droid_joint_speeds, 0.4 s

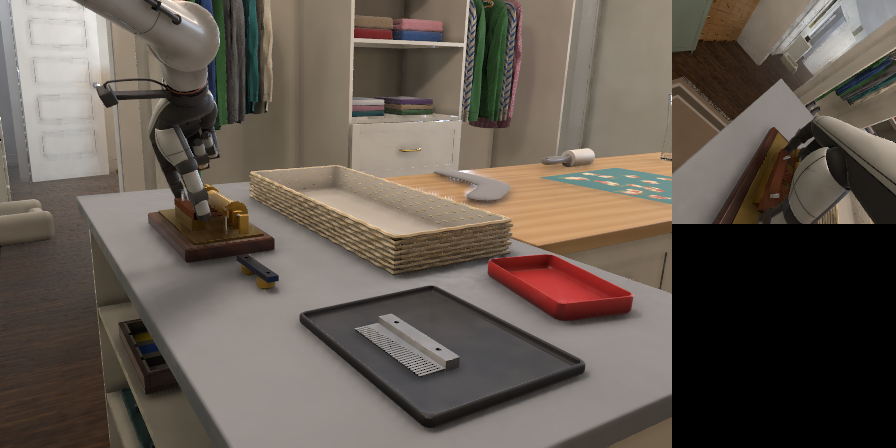R joints 8 13 95 20 51 -90, 697 1 68, 16 -16 -97, 69 72 0, 75, tips 21 1 178, 22 132 179, 9 62 90, -14 59 80, -31 59 73. Torso joints 369. Camera -135 -503 287, 92 28 -26, 29 -96 2

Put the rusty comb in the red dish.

[0.00, -0.02, -0.05, -0.05, 0.06, 0.03, 0.55, 0.000, 0.000, 0.000, 0.000, 0.000, 0.000, 0.000, 0.005, -0.001, 0.000, 0.000, 0.000, 0.000, 0.000, 0.000, 0.000]
